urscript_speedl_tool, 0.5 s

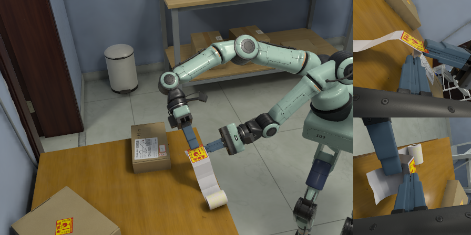R 13 746 853, 33 62 -71, 4 -77 -64, 0. L 46 778 862, -94 19 -28, -33 -71 63, 0. Camera 875, -3 60 80, 100 6 0

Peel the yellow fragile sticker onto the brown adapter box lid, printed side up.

speedl(in_tool([0.000, 0.000, 0.000, 0.00, 0.00, 0.00]), a=5) # right
rq_move(255) # right
speedl(in_tool([-0.004, 0.024, 0.000, 0.00, 0.01, -0.61]), a=5) # left
rq_move(255) # left
